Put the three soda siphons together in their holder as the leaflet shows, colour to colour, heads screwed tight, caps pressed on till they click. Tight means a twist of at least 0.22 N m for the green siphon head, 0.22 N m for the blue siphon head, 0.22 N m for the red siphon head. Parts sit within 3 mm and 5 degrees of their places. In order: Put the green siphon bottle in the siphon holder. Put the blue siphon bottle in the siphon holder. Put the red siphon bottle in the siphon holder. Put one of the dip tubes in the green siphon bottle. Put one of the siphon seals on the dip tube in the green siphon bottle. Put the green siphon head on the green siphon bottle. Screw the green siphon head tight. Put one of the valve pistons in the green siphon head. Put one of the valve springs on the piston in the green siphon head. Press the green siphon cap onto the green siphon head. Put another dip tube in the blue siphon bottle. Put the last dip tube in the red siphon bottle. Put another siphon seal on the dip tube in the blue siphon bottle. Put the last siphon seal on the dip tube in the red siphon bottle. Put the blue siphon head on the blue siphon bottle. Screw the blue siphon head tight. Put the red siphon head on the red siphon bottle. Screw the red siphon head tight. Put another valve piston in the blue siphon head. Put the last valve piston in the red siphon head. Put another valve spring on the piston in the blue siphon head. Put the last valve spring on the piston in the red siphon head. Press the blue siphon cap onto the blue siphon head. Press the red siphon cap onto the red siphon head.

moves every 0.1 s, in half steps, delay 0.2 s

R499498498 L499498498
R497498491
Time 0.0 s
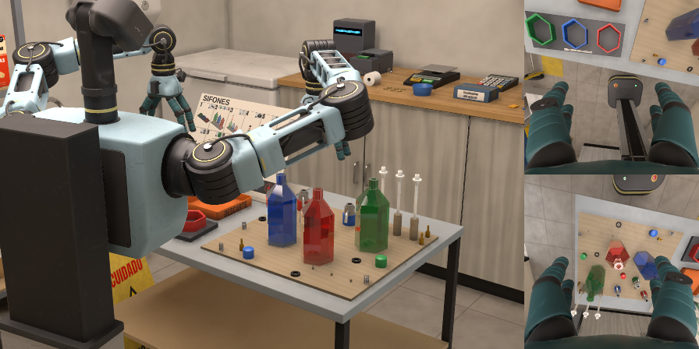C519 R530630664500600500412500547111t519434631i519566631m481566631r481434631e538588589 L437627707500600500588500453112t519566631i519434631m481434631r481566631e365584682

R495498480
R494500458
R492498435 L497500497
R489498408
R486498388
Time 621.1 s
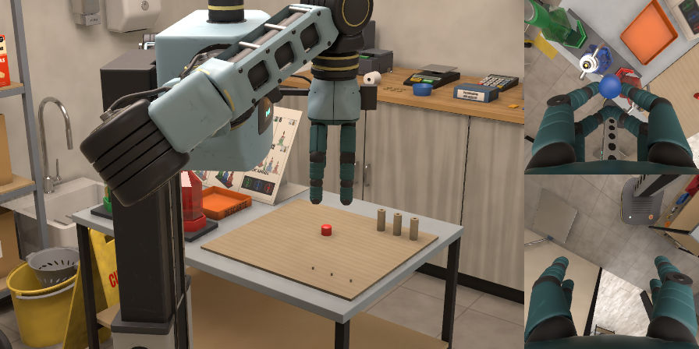C519 R522582480500600500511500599111t519434631i519566631m481566631r481434631e465562443 L425636737500600508599499511021t518517630i519479632m481494626r481504627e443592659

Le503504501
L493502498
Le508510506
Lt500476489i501540476m500522486
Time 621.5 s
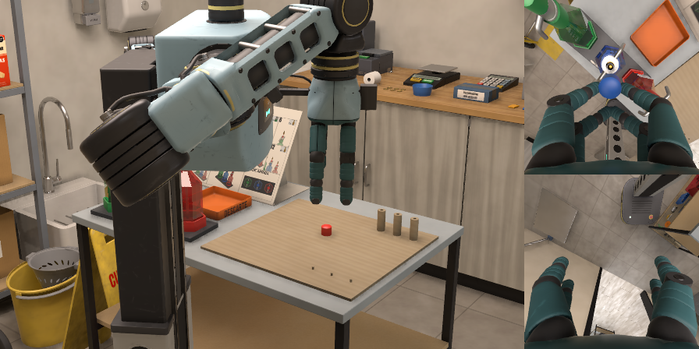C519 R522582480500600500511500599111t519434631i519566631m481566631r481434631e465562443 L419637736499600509599500511021t518517630i519479632m481494626r481504627e443591659

hold
L502500499
hold
hold
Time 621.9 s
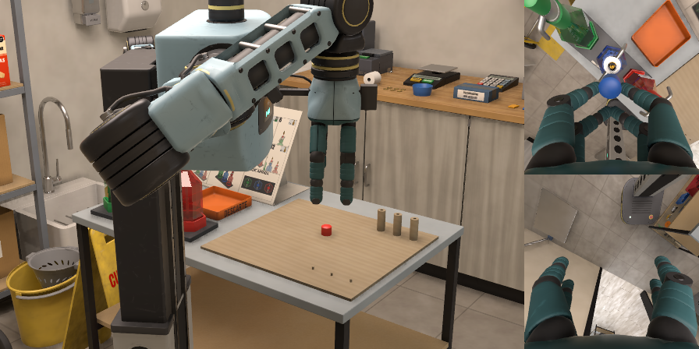C519 R522582480500600500511500599111t519434631i519566631m481566631r481434631e465562443 L419637736499600509599500511021t518517630i519479631m481494626r481504627e444592660

hold
hold
L504498499
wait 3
L503500508
L502502518499500503500
L502504529499500504500
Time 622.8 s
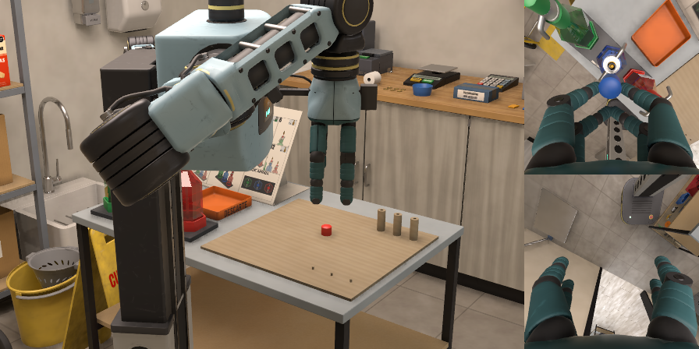C519 R522582480500600500511500599111t519434631i519566631m481566631r481434631e465562443 L419637736499600509599500511021t518517630i519479631m481494626r481504627e444592660

L501508534500500506500
L501510527
L501512515
L499514504
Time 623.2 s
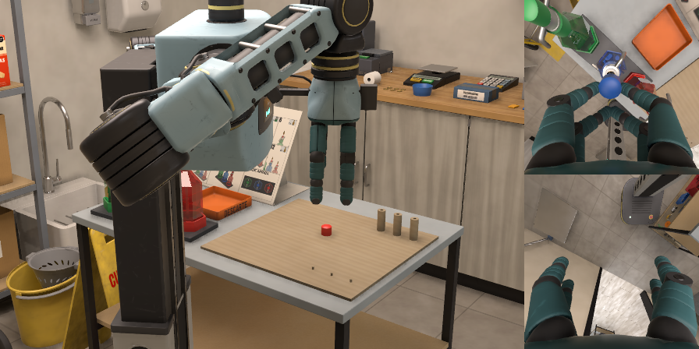C519 R522582480500600500511500599111t519434631i519566631m481566631r481434631e465562443 L419638741497600508599502511021t518517630i519479631m481494626r481504627e446590665

L500516500
L501514497
L502512499
L502508499
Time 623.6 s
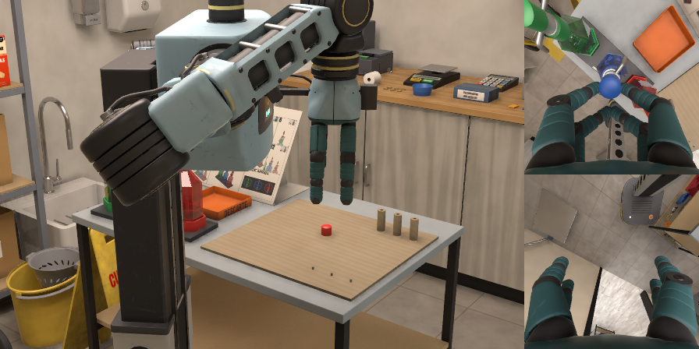C519 R522582480500600500511500599111t519434631i519566631m481566631r481434631e465562443 L419641742496600509599503511021t518517630i519479631m481494626r481504627e447590665

L504506499
L504502499
hold
L503500501
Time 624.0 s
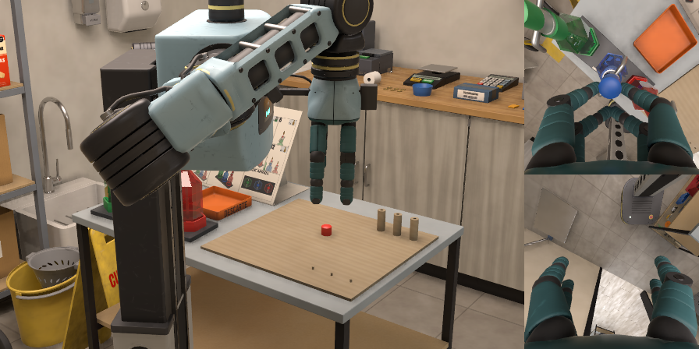C519 R522582480500600500511500599111t519434631i519566631m481566631r481434631e465562443 L419642742496600509599503511021t518517630i519479631m481494626r481504627e447591665

hold
L500502500
L502504499
L501506497
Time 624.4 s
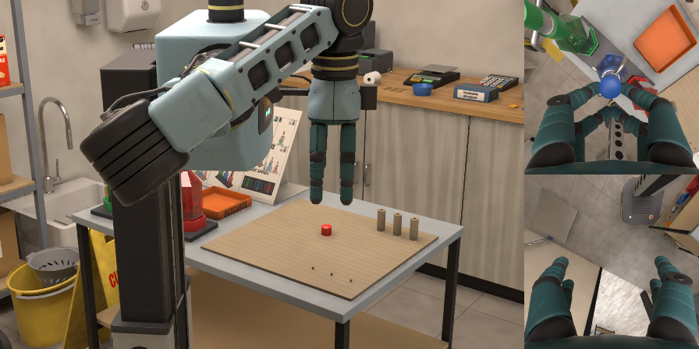C519 R522582480500600500511500599111t519434631i519566631m481566631r481434631e465562443 L419642742496600509599503511021t518517630i519479631m481494626r481504627e447591665

L502508499
L502508499
L502508499
hold
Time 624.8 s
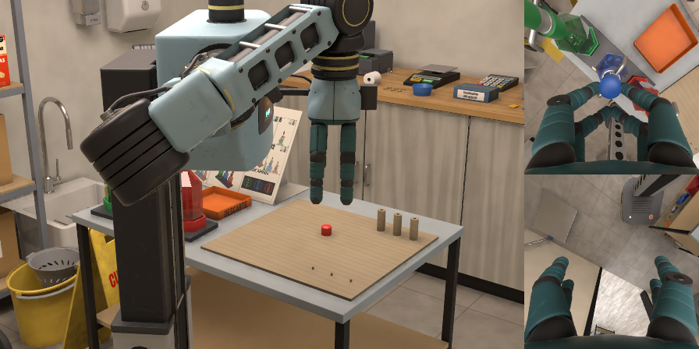C519 R522582480500600500511500599111t519434631i519566631m481566631r481434631e465562443 L419644742496600509599503511021t518517630i519479631m481494626r481504627e447591665

hold
Li500541475
hold
hold
L502506499
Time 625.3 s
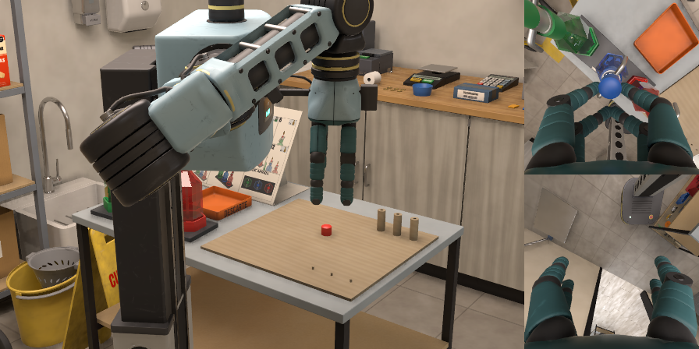C519 R522582479500600500511500599111t519434631i519566631m481566631r481434631e465562443 L419644742496600509599503511021t518517630i519480631m481494626r481504627e447592665

L500508500
L500510500
L502512499
L502516499
L501516502i500541474m500523485r500477484
hold
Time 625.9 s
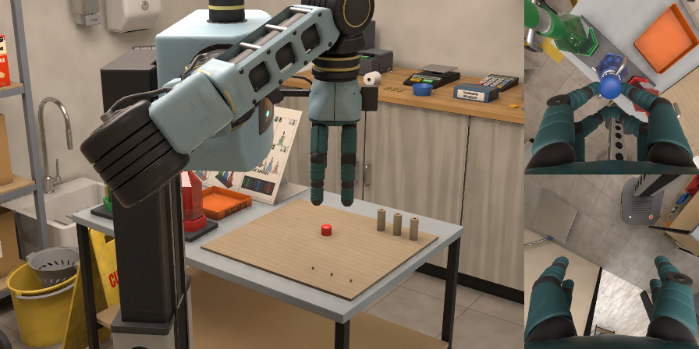C519 R522582479500600500511500599111t519434631i519566631m481566631r481434631e465562443 L419644742496599510599503511021t518517630i519480631m481494626r481504627e447592665

hold
L502510499
L502504499t500475489i500542473m500524484r500476483
L502500499
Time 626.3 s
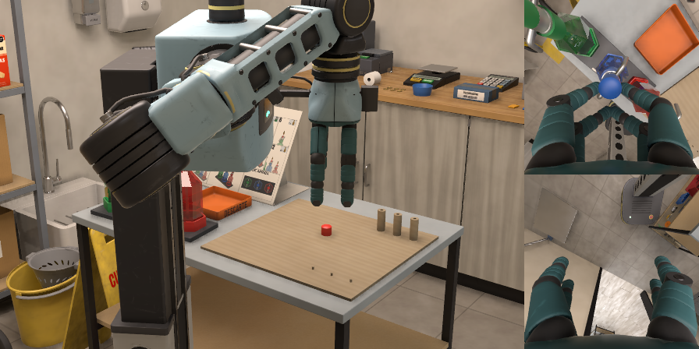C519 R523582479500600500511500599111t519434631i519566631m481566631r481434631e465562443 L419644742496599510599503511021t518517630i519480631m481494626r481504627e447592665

L502498499
L502496499
L502494499
Li500541474m500523485r500477484
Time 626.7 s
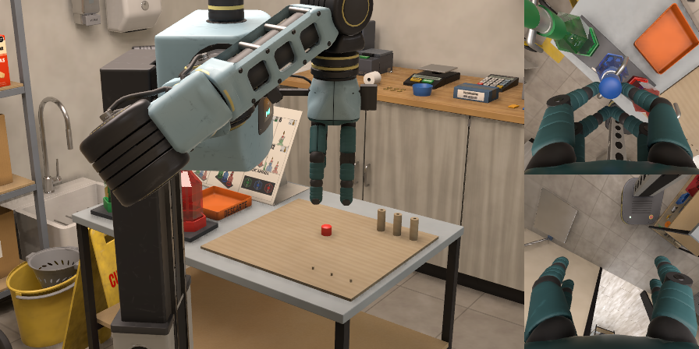C519 R522582480500600500511500599111t519434631i519566631m481566631r481434631e465562443 L419644742496600509599503511021t518517631i519480631m481494626r481504627e447592665

hold
Lt501476489i500540475m500522486r500478485
hold
hold
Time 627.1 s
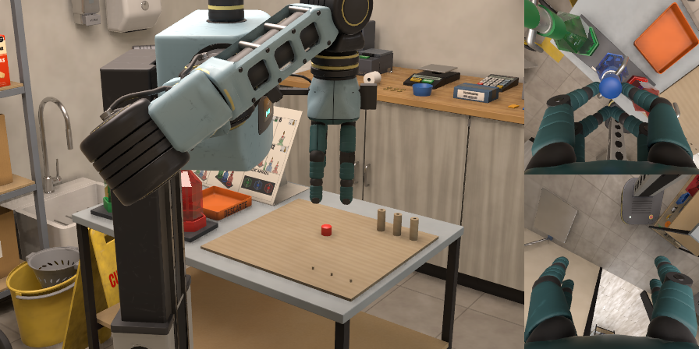C519 R522582480500600500511500599111t519434631i519566631m481566631r481434631e465562443 L419644742496600509599503511021t518517631i519480631m481494626r481504627e447591665

Lt500487496i500522491m500512494r500488494
Lt499500500i500499500m500501500r500499500
Lt499502500i500498500m500498500r500502500
Lt500504500i500496500m500496500r500504500
Lt500510499i500491499m500487501r500515501
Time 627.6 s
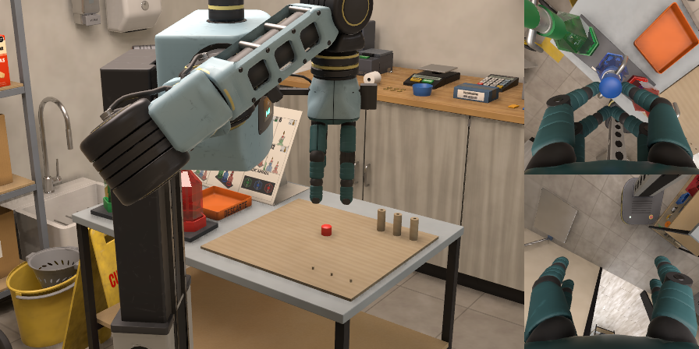C519 R522582480500600500511500599111t519434631i519566631m481566631r481434631e465562443 L419644742496600509599503511024t518519631i519478632m481493627r481506628e447591665

L502498499t500510500i500491500m500484503r500517503
Lt500506500i500496500m500485503r500516503
Lt500501500i500501500m500490502r500511502
Lm500494501
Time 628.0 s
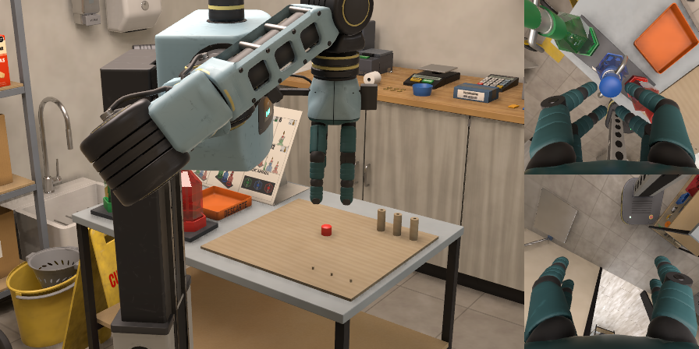C519 R522582480500600500511500599111t519434631i519566631m481566631r481434631e465562443 L419643742496600509599503511042t518528631i519470631m481481629r481519629e447591665

Lm500496501
L502494499
L502486499
L506474498r500501500
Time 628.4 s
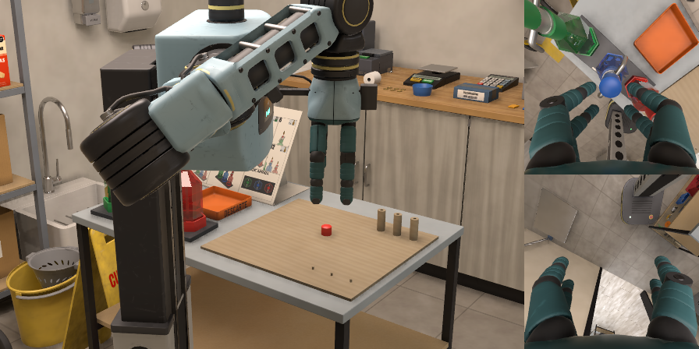C519 R522582480500600500511500599111t519434631i519566631m481566631r481434631e465562443 L419643742496600509599503511040t518528631i519472631m481473631r481527631e447591665

L513460495
L529452492500502500500
L550452487500504500500
L576464482500508500500
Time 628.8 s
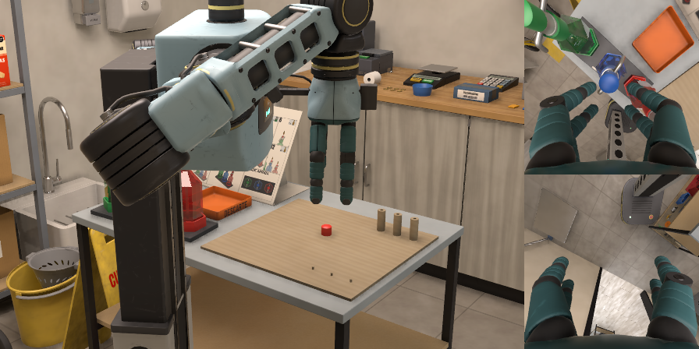C519 R522582480500600500511500599111t519434631i519566631m481566631r481434631e465562443 L421638741496600509599503511040t518528631i519472631m481472631r481528631e446591664

L601478475499510498500
L619492471497512499500
L629502468497512499500
L631512469497512499500
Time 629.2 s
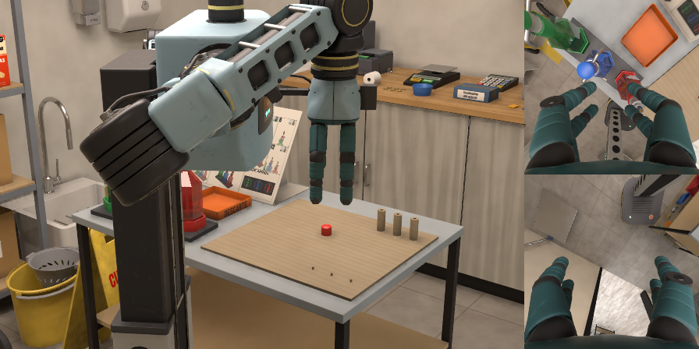C519 R522582480500600500511500599111t519434631i519566631m481566631r481434631e465562443 L435633738496599510600503506040t518528631i519472631m481472631r481528631e446596659

L629522470499512496500
L625534471499512496500
L621548470499512496500
L617558472499512496500
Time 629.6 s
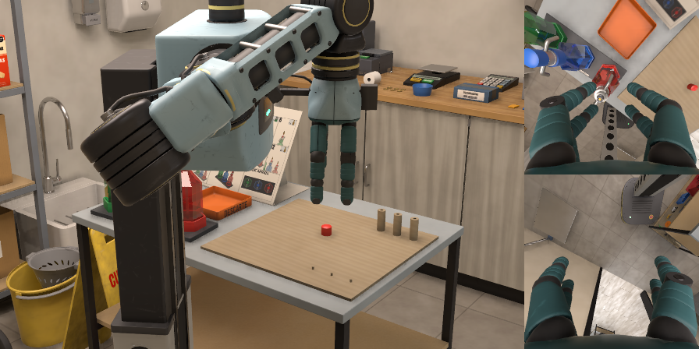C519 R522582480500600500511500599111t519434631i519566631m481566631r481434631e465562443 L456636732497599510600503499040t518528631i519472631m481472631r481528631e450604655

L613568473499512496500
L614572475499512496500
L612574474497510499500
L612572474499510498500
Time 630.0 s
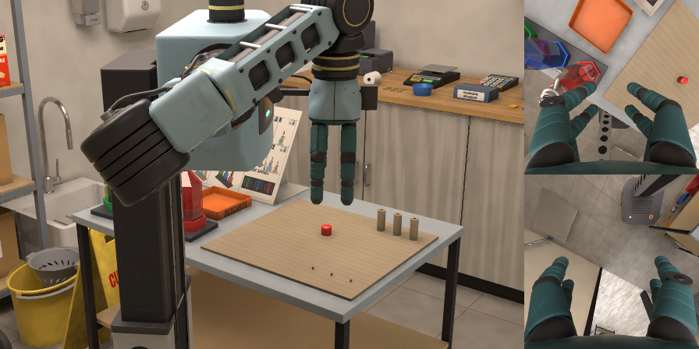C519 R522582479500600500511500599111t519434631i519566631m481566631r481434631e465562443 L472645728498600510600502493040t518528631i519472631m481472631r481528631e454610652

L612572474499510498500e535530490
L612572474499512498500
L609572472499512498500
L609572472499512498500
